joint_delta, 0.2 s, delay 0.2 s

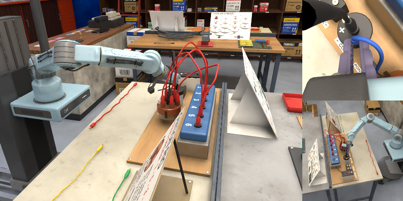R joints 40 69 73 86 -51 41 -49, 710 81 144, 34 63 -70, 88 -47 1, 10. Torso joints 438. Base. Camera 943 -998 575, -27 86 -43, 96 29 -3

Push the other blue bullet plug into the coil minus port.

R495506498486500506491490 B500500500
